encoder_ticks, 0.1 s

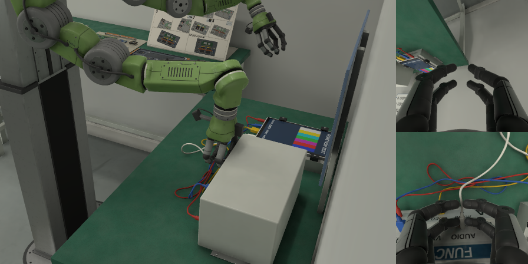R joints -13 14 35 46 41 -119 -33, 561 -82 89, -3 0 -100, 6 100 0, 4, tips 18 -11 129, 18 9 129, -18 12 129, -18 -11 129. L joints 53 14 43 42 74 -105 -131, 542 542 191, 62 -25 -74, 38 93 0, 20, tips 18 18 147, 18 -18 147, -18 -18 147, -18 18 146. Torso joints 830. Base. Camera 860 -959 769, -32 78 -54, 91 40 3
1900,2212,2445,2566,2515,693,1669,4,18,-11,129,18,9,129,-18,12,129,-18,-11,129,2653,2206,2536,2521,2885,856,563,20,18,18,147,18,-18,147,-18,-18,147,-18,18,146,830,0,0,2048

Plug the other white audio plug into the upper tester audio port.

1899,2214,2443,2565,2513,696,1668,22,19,-19,131,18,20,131,-18,20,131,-18,-20,131,2653,2206,2536,2521,2884,857,562,20,19,18,147,18,-19,147,-18,-18,147,-18,18,147,830,0,0,2048
